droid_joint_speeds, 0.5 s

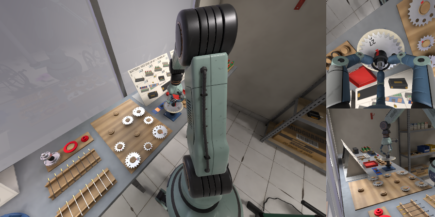R joints 45 19 109 7 47 -77, 313 -321 136, -1 0 -100, 89 46 0, 38, tips 0 -27 132, 23 13 132, -23 14 132. Torso joints 280. Base. Camera 22 149 673, 42 -52 -74, -77 -63 0

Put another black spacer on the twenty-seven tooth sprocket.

[0.00, 0.01, 0.01, 0.00, -0.02, -0.01, 0.84, 0.000, 0.000, 0.000, 0.000, 0.000, 0.000, 0.000, 0.000, 0.000, 0.000, 0.000, 0.000, 0.000]
